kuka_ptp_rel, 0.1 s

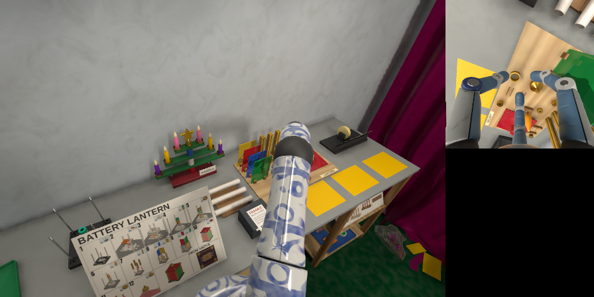R joints 42 64 -5 56 5 61 -42, 497 -435 120, -1 0 -100, 100 -9 -1, 43, tips 0 -30 147, 26 15 147, -25 15 146. Torso joints 581. Base. Camera 16 112 858, 68 -34 -65, -45 -89 0

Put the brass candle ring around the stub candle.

PTP_REL {A1 -0.09, A2 0.11, A3 -0.03, A4 -0.18, A5 -0.03, A6 0.09, A7 0.10}
GRIP(43.0)
SET_base({forward 0.0, left -14.9, turn_left -0.02})
